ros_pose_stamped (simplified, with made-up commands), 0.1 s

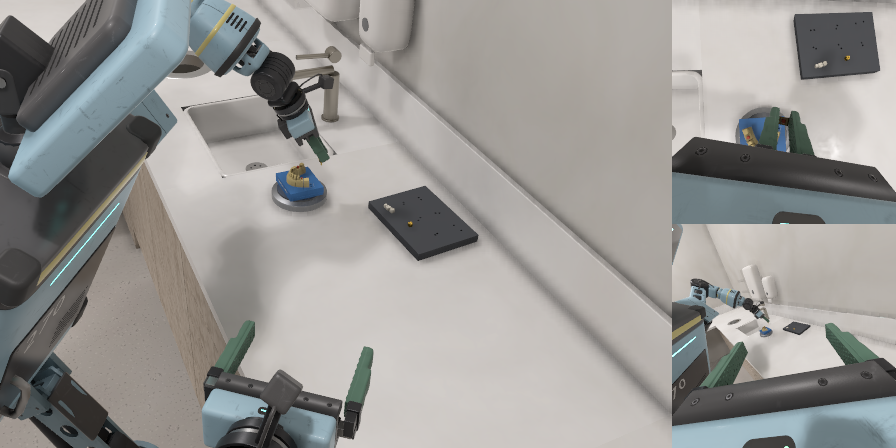R 488 -151 400, 3 100 -7, 100 -3 1, 110. L 315 638 127, 45 20 -87, 39 -92 -1, 15. Base. Camera 604 -612 917, -16 78 -61, 97 23 5
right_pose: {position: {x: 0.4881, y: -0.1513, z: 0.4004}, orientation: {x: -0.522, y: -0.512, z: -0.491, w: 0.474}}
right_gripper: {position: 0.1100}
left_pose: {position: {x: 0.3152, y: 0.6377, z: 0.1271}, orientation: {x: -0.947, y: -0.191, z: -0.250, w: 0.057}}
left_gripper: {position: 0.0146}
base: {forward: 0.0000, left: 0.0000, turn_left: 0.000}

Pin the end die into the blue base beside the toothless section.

right_pose: {position: {x: 0.4884, y: -0.1510, z: 0.4002}, orientation: {x: -0.523, y: -0.512, z: -0.490, w: 0.474}}
left_pose: {position: {x: 0.2985, y: 0.6323, z: 0.1051}, orientation: {x: -0.950, y: -0.184, z: -0.246, w: 0.053}}
left_gripper: {position: 0.0000}
base: {forward: 0.0001, left: 0.0000, turn_left: 0.000}
